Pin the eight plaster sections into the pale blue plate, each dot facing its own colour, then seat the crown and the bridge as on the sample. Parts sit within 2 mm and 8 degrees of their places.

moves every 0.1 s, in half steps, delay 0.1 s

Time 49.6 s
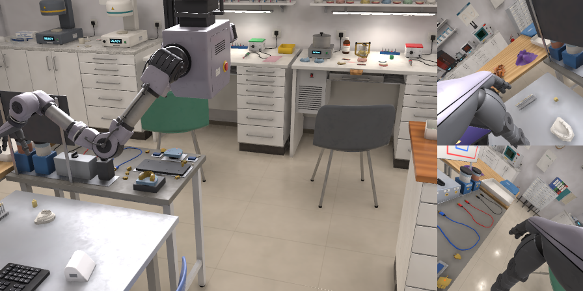C523 R418664800500600500405500531096t515488623i526605624m505606625r484606622l460602603e511595830 L309664634500600500595500469096t515512623i526395624m505394625r484394622l460398603e403653617

hold
Rm500498500
Rm500481499r501490501l500498501
Rm500456485r504458494l505476507
Rm500446462r505437467l511447495
Ri500499500m500461457r503451447l512441467
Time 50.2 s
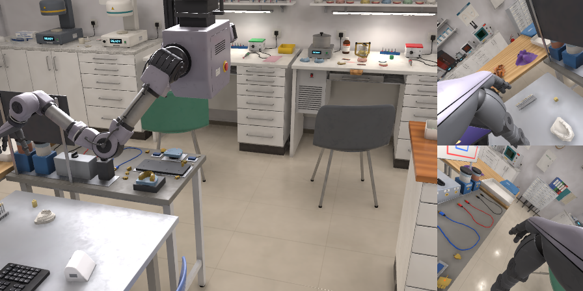C523 R418664800500600500405500531091t515488623i526605624m505582622r486588622l462594607e511595830 L309664634500600500595500469096t515512623i526395624m505394625r484394622l460398603e403653617

Rm500484471r501480455l507464454
Rl501492468
Ri500501500m500499494r500501494l499502486
Rm500500495l500501494
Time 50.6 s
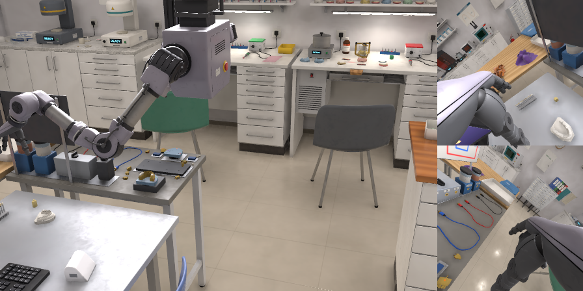C523 R418664800500600500405500531071t515488623i526604625m505544580r489539570l474536569e511595830 L309664634500600500595500469096t515512623i526395624m505394625r484394622l460398603e403653617

Rr500500499 L500500504499500506500
L499500510498502514500
L498500516499502522500
L499496522500504530500
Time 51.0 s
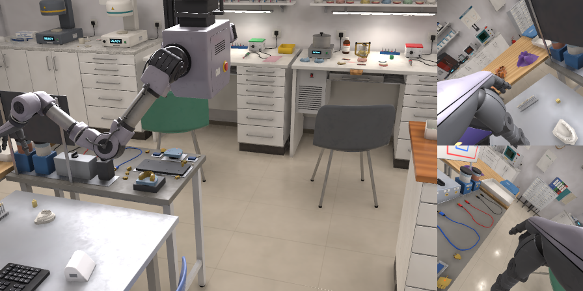C523 R418664800500600500405500531072t515488623i526605625m505543574r489540566l473537560e511595830 L309664635495600499595504469096t515512623i526395624m505394625r484394622l460398603e405654617

L503490527500504536500
L507486527499506538500
L511480526499506538500
L515474526499506540500
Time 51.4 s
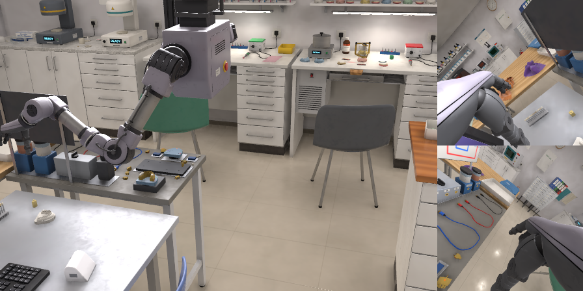C523 R418664800500600500405500531072t515488623i526605625m505543574r489540566l473537560e511595830 L308662640472596499590526466096t515512623i526395624m505394625r484394622l460398603e413660617

L521470527501506540500
L527466526501506538500
L533460524501508538500
L537454525501508538500
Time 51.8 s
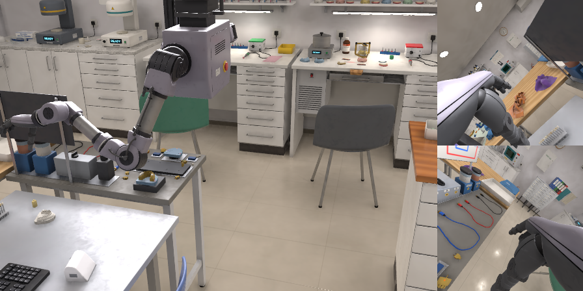C523 R418664800500600500405500531072t515488623i526605625m505543574r489540566l473537560e511595830 L311656645450586501580547463096t515512623i526395624m505394625r484394622l460398603e424665617

L539454523501508536500
L544452522501506536500
L544456520502506532500
L538462515501506526500
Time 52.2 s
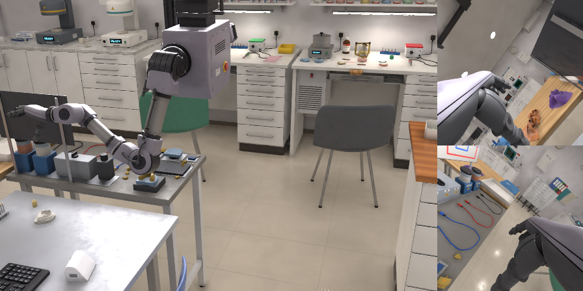C523 R418664800500600500405500531072t515488623i526605625m505543574r489540566l473537560e511595830 L318646650429570504563566459096t515512623i526395624m505394625r484394622l460398603e435669617

L523474507500504518500
L510488503
hold
hold
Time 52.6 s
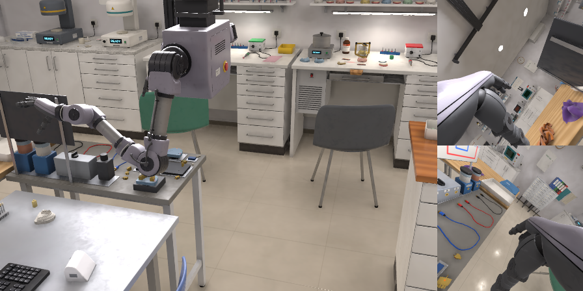C523 R418664800500600500405500531072t515488623i526605625m505543574r489540566l473537560e511595830 L324639652418557506549576458096t515512623i526395624m505394625r484394622l460398603e441671617

hold
B498499503
B494497511
B488494523
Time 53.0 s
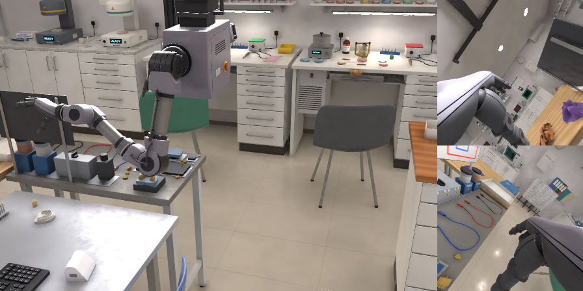C523 R418664800500600500405500530072t515488623i526605625m505543574r489540566l473537560e511595830 L325638652418557506550576458096t515512623i526395624m505394625r484394622l460398603e441671617

B481490535
B475487547
B470484557
B465481566
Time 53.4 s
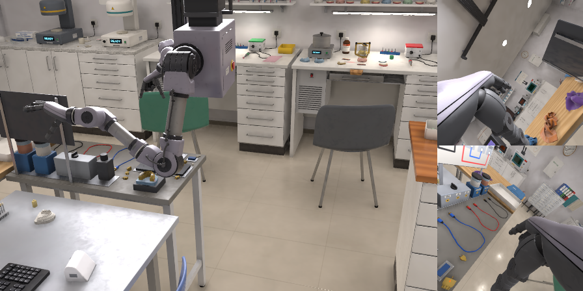C523 R415664794500600500402500520072t515488623i526605625m505543574r489540566l473537560e506595833 L339639637418557497554576464096t515512623i526395624m505394625r484394622l460398603e455671615

B462479571
B459477578
B458476582
B458476582
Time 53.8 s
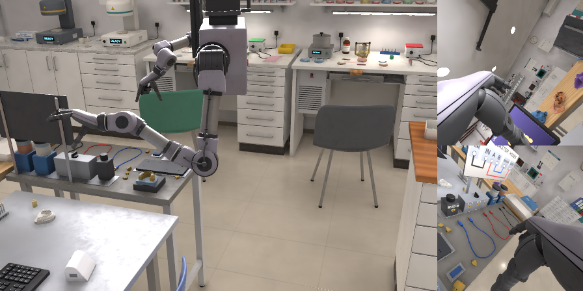C523 R413664782500600500400500499072t515488623i526605625m505543574r489540566l473537560e494595839 L371639612420557481560576476096t515512623i526395624m505394625r484394622l460398603e488671615

B458476582
B458476581
B460477577
B463479571
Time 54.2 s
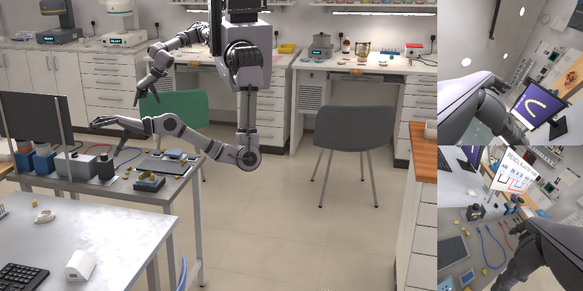C523 R413664768500600500403500476072t515488623i526605625m505543574r489540566l473537560e478596842 L411639593427557463565576490096t515512623i526395624m505394625r484394622l460398603e525670623

B466482565
B470485556
B475487546
B482490534
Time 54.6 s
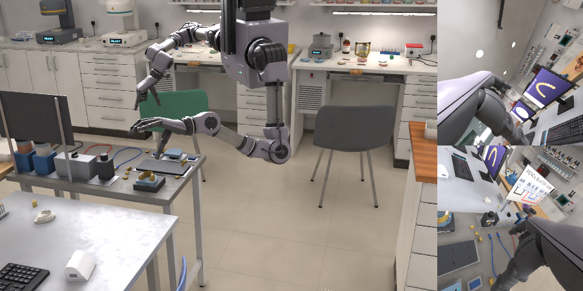C523 R415664757500600500409500459072t515488623i526605625m505543574r489540566l473537560e466595842 L445639585435557450565576502096t515512623i526395624m505394625r484394622l460398603e553671635

B488494523
B494497512
hold
hold
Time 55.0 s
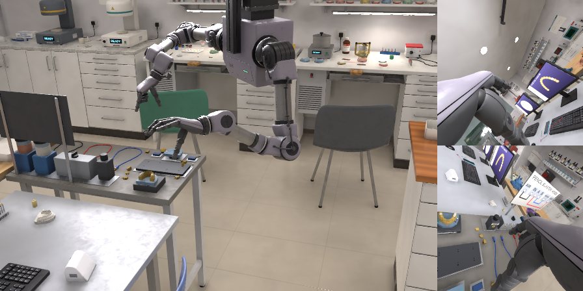C523 R416664754500600500411500454072t515488623i526605625m505543574r489540566l473537560e461595841 L456639584438557446565576506096t515512623i526395624m505394625r484394622l460398603e563671642

hold
hold
hold
hold
R500500498498500500500
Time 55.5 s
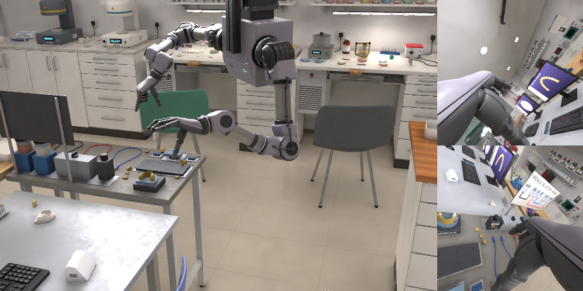C523 R416664754500600500411500454072t515488623i526605625m505543574r489540566l473537560e461595841 L455639584438557446565576506096t515512623i526395624m505394625r484394622l460398603e563671642

R503500492494504497500
R508502485487508492500
R515502474479512487500
R518500466470516482500
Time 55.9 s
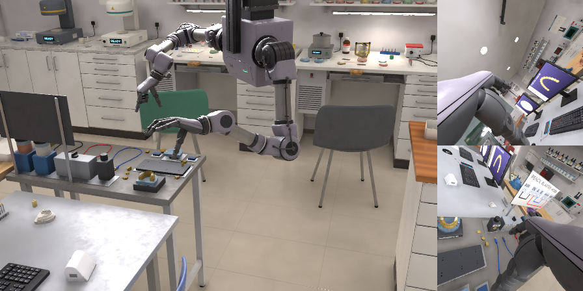C523 R417664752503600494410500457072t515488623i526605625m505543574r489540566l473537560e461597841 L455639584438557446565576506096t515512623i526395624m505394625r484394622l460398603e563671642

R522498454463520477500
R523494448455524472500
R526486439446530467500
R524478436440536460500
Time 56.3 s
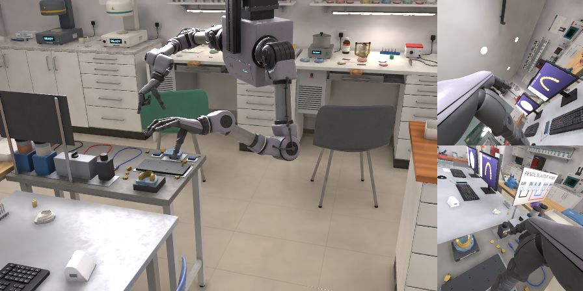C523 R422663741517592465405506470072t515488623i526605625m505543574r489540566l473537560e463603841 L455639584438557446565576506096t515512623i526395624m505394625r484394622l460398603e563671642

R521468432435540454500
R514458433428544447500
R504448438421548438500
R493440447416550431500
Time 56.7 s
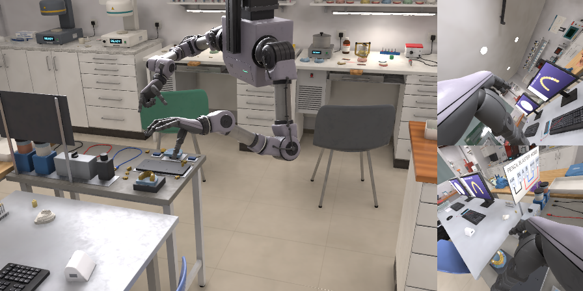C523 R426654726526557422405531491072t515488623i526605625m505543574r489540566l473537560e466613841 L455639584438557446565576506096t515512623i526395624m505394625r484394622l460398603e563671642

R481432459413552425500
R467430476407554418500
R452434498404556413500
R439442519399556407500
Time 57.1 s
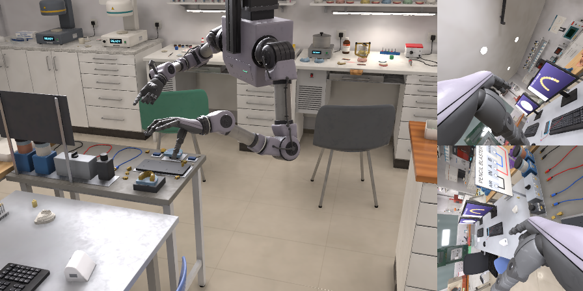C523 R420638718504488401432572489072t515488623i526605625m505543574r489540566l473537560e473627838 L455639584438557446565576506096t515512623i526395624m505394625r484394622l460398603e563671642

R428456541393556402500
R424478563389554402500
R423504581383554401500e567576460
R427536598379554402500e570572454
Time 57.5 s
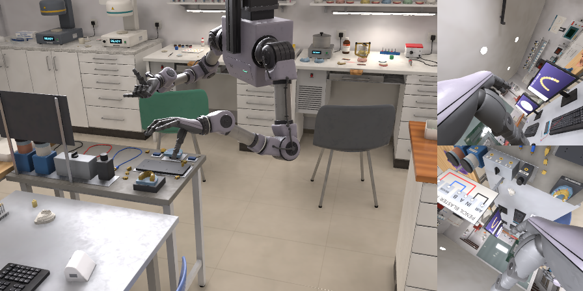C523 R403628729443443441477580445072t515488623i526605625m505543574r489540566l473537560e484640833 L455639584438557446565576506096t515512623i526395624m505394625r484394622l460398603e563671642

R436566609373558404500e573568451
R452596613371560407500
R472618613368562413500
R489632607369566423500
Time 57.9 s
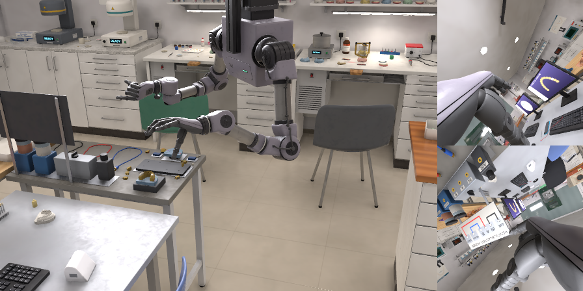C523 R390644753403479515481519404072t515488623i526605625m505543574r489540566l473537560e497654824 L455639584438557446565576506096t515512623i526395624m505394625r484394622l460398603e563670642

R502630599373574436500
R511620586379580449500
R517602575390584462500
R520586567399588473500
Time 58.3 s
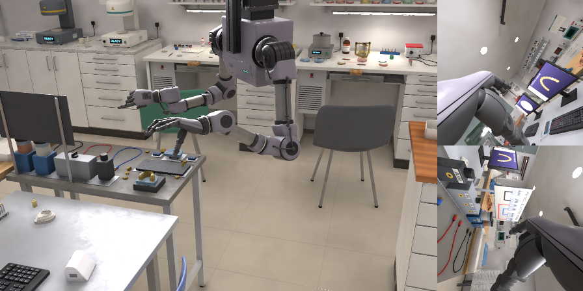C523 R391672774428550548432460438072t515488623i526605625m505543574r489540566l473537560e508662813 L455639584438557446565576506096t515512623i526395624m505394625r484394622l460398603e563671642

R524574551409588483500
R532570538417590488500
R539566527425590491500
R544560518434588494500
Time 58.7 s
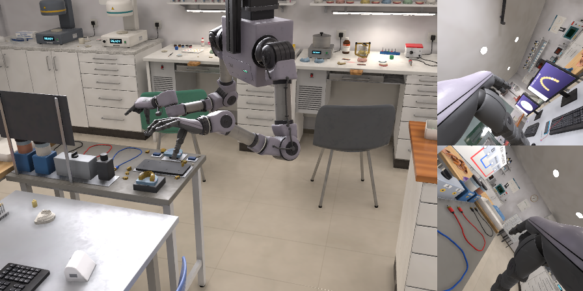C523 R398689784464586536412456519072t515488623i526605625m505543574r489540566l473537560e509668802 L455639584438557446565576506096t515512623i526395624m505394625r484394622l460398603e563671642

R548554506444586495500
R551548498452582494500
R549542492460576495500
R548536488468570496500
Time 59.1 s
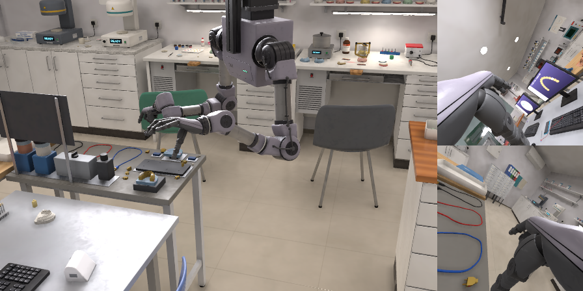C523 R408700784481597516436475573072t515488623i526605625m505543574r489540566l473537560e508672790 L455639584438557446565576506096t515512623i526395624m505394625r484394622l460398603e563671642

R548530484474566495500
R545522481481558494500
R540516483485552494500
R534512484489544495500
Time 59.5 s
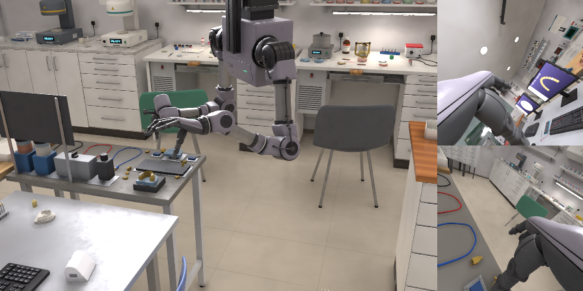C523 R419708780489599502481495598072t515488623i526605625m505543574r489540566l473537560e506674782 L455639584438557446565576506096t515512623i526395624m505394625r484394622l460398603e563671642

R530508486493538495500
R524506487495530495500
R518504488497522496500
R513502494499514496500
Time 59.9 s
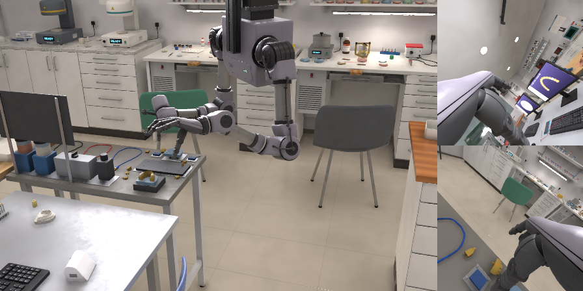C523 R426709777492600499506502600072t515488623i526605625m505543574r489540566l473537560e505675777 L455639584438557446565576506096t515512623i526395624m505394625r484394622l460398603e563671642

R508500497500508498500
hold
hold
hold
R498508500t500502501i500498501
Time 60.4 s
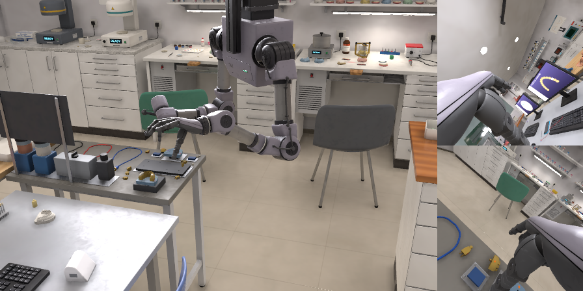C523 R427710776493600499511502599072t515488623i526605625m505543574r489540566l473537560e504675775 L455639584438557446565576506096t515512623i526395624m505394625r484394622l460398603e563671642

R498516500t500505501i499494501
R500528500498500502500t500509501i499491501
R500534500t500511501i499491500
R502538500t500511500i499491499
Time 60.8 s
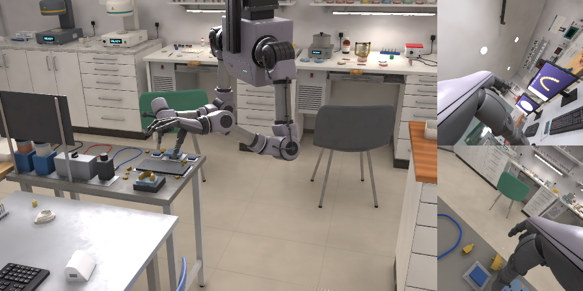C523 R427713776493600499511502599064t515492624i525598626m505543574r489540566l473537560e505675775 L455639584438557446565576506096t515512623i526395624m505394625r484394622l460398603e563671642

R500538498500498502500i499490494
R500538498t500503498i499490490
R502538500t500502496i500491487
R500536500t500505492i500496493
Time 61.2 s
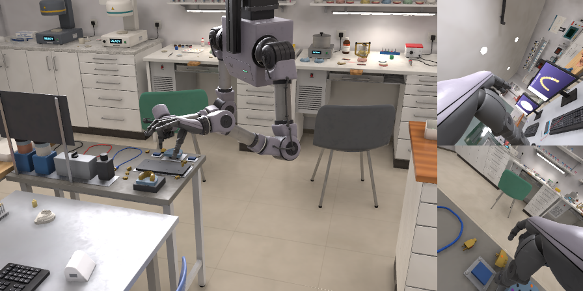C523 R427722776492600498510502599044t515504624i524582617m505543574r489540566l473537560e506675775 L455639584438557446565576506096t515512623i526395624m505394625r484394622l460398603e563671642

R500532500500500498500t500508488i500496495
R500520498t500509487
R500508498500500498500t500507499i500494497r500500499l500500499
R500500500t500499501i500500499r500501500l500500499
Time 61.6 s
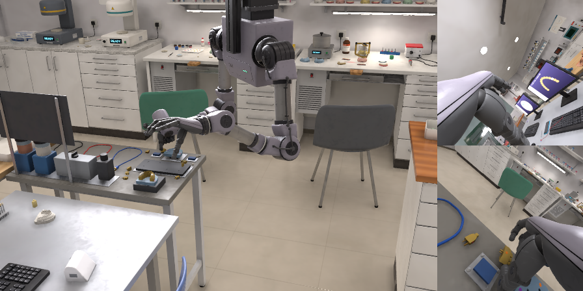C523 R427727776493600499510502599030t516514611i524577610m505543574r489540566l473537560e506675774 L455639584438557446565576506096t515512623i526395624m505394625r484394622l460398603e563671642

Rt500501497i500501500l500501500
Rt500504497i500496499m500500499r500500499l500500499
Rt500499498i500501500m500500501r500499500l500500501
R500508500500502500500t500499499i500501500m500500501
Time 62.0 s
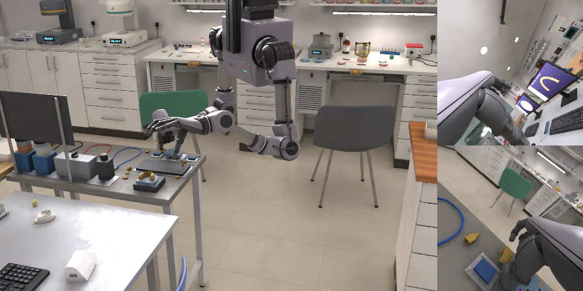C523 R427727776493600499510502599026t516517610i523573609m505543574r489540565l473538559e506675774 L455639584438557446565576506096t515512623i526395624m505394625r484394622l460398603e563671642

R500520502500506500500t500499498i500503501r500500501l500500501
R500526502500506502500
R500524500
R502516500
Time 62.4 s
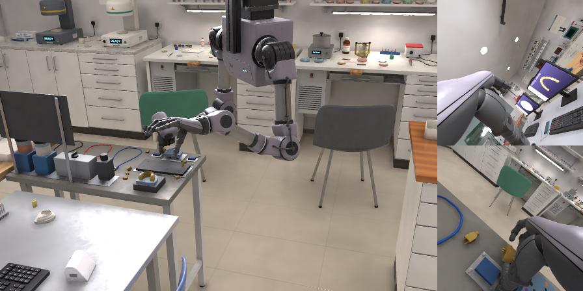C523 R427731776492600499513502599029t516516609i524576610m505543575r489540566l473538560e505675774 L455639584438557446565576506096t515512623i526395624m505394625r484394622l460398603e563671642

hold
hold
hold
Rt500505500i499496500
Rt500507500i499495500
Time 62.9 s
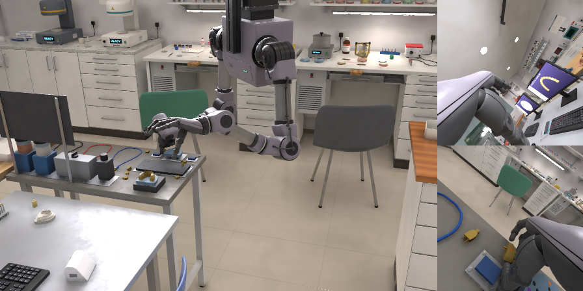C523 R427732776492600499513502599029t515516608i524576610m505543575r489540566l473538560e506675774 L455639584438557446565576506096t515512623i526395624m505394625r484394622l460398603e563671642

Ri499495500
Ri499495500
Rt500497500i500499500
Rt501500499i500497498m500500498r500500498l500500499
R500498498t501502499m500500497r500500497l500500497
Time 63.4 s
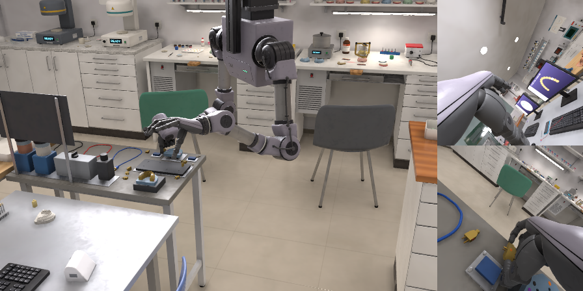C523 R427732776492600499513502599021t515521608i523571610m505543575r489540566l473538560e505675774 L455639584438557446565576506096t515512623i526395624m505394625r484394622l460398603e563671642

R500490498t501504500i500496499m500500497r500500497
R500484500t500503500m500500497r500500497l500500497
R500482502m500500497r500500497
R500486502t500504499m500500497r500500497l500500498
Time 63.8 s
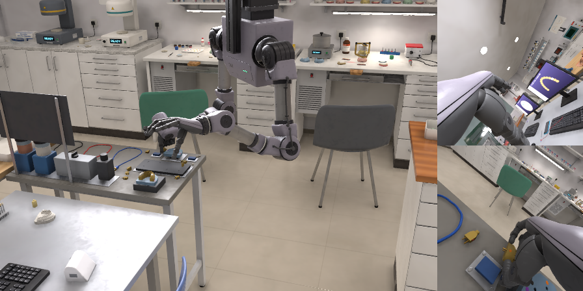C523 R427730776492600499513502599020t516521609i523569609m505544571r489540563l473538557e506675774 L455639584438557446565576506096t515512623i526395624m505394625r484394622l460398603e563671642

R500492500i500497499m500500497r500501498l500501498
hold
Ri500497499m500501498r500501499
hold
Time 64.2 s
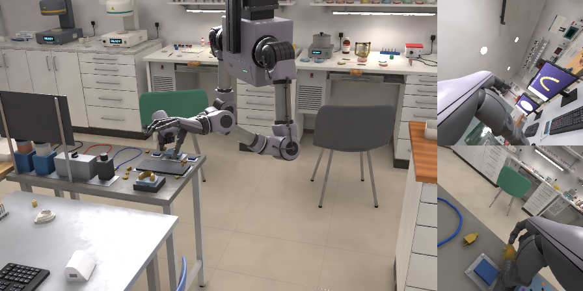C523 R427729776492600499513502599018t515523608i523568609m505544568r489541560l473538554e506675774 L455639584438557446565576506096t515512623i526395624m505394625r484394622l460398603e563671642

R500496500496500501500
R502490498490500503500
R506486499481502506500
R508488497471502504500
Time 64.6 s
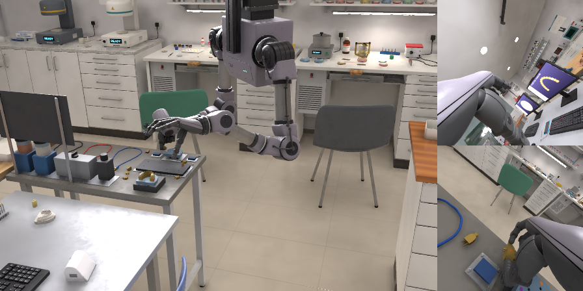C523 R427727776491599494513507599019t515523608i523568609m505545566r488541559l473539554e506675776 L455639584438557446565576506096t515512623i526395624m505394625r484394622l460398603e563671642

R510490497466500502500
R513490496462500499500
R513490496462498495500
R515490496461496489500
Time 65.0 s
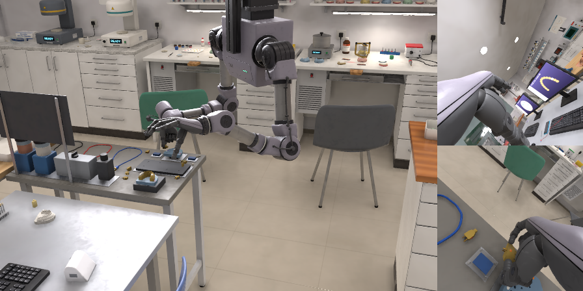C523 R429725774489596474514528595019t515523608i523568609m505545566r488541559l473539554e509673787 L455639584438557446565576506096t515512623i526395624m505394625r484394622l460398603e563671642

R513490494464496483500
R513490494466496480500
R513490494467496476500
R513492496469500472500
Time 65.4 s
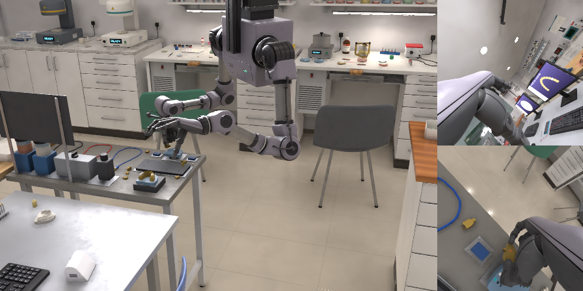C523 R432723772499587451515549586019t515523608i523568609m505545566r488541559l473539554e506667804 L455639584438557447565576506096t515512623i526395624m505394625r484394622l460398603e563671642

R513492496473504470500
R511492495476506469500
R508492497478510469500
R508492497478514467500
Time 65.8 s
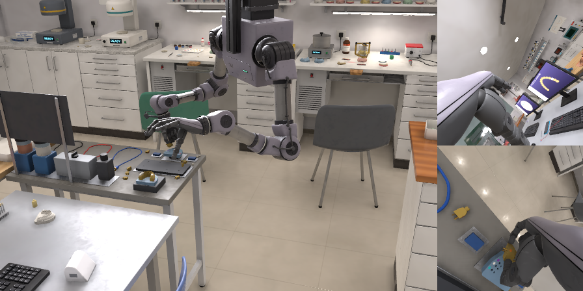C523 R436721770515573433530561573019t515523608i523568609m505545566r488541559l473539554e498660816 L455639584438557446565576506096t515512623i526395624m505394625r484394622l460398603e563671642

R509494495480516467500
R508494497482516469500
R506494497484518470500
R506494499484520470500
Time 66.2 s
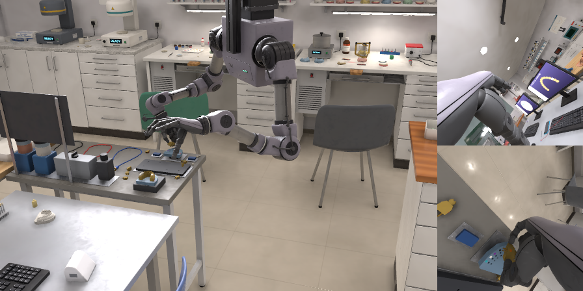C523 R438719769521561423548562562019t515523608i523568609m505545566r488541559l473539554e490654822 L455639584438557446565576506096t515512623i526395624m505394625r484394622l460398603e563671642

R506496497484522470500
R506496497485522472500
R506496497485522472500
R506496497485522472500
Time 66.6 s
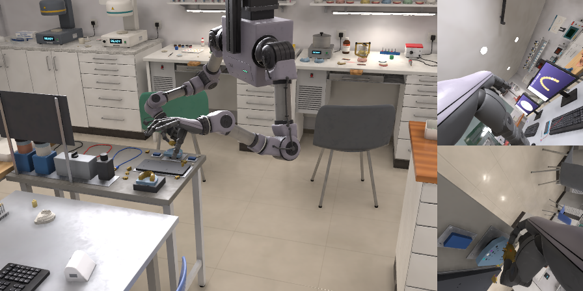C523 R440718768520547414569555546019t515523608i523568609m505545566r488541559l473539554e486652823 L455639584438557446565576506096t515512623i526395624m505394625r484394622l460398603e563671642

R506496497485524474500
R506496497485524474500
R506496499485524472500
R506496497485524472500
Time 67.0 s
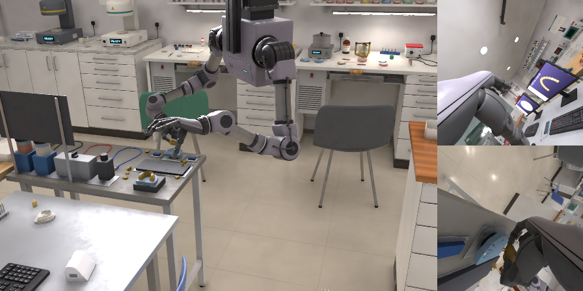C523 R441716766511533406587542526019t515523608i523568609m505545566r488541559l473539554e484650824 L455639584438557446565576506096t515512623i526395624m505394625r484394622l460398603e563671642

R508496497485524474500
R508498497485526474500
R508498497485526474500
R508498497485524474500
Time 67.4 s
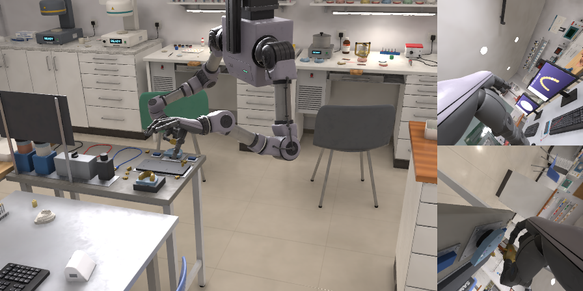C523 R442715766499522403596526505019t515523608i523568609m505545566r488541559l473539554e484650824 L455639584438557446565576506096t515512623i526395624m505394625r484394622l460398603e563671642

R508498497485524474500
R508498497485524474500
R509500495485526474500
R509502495485524476500
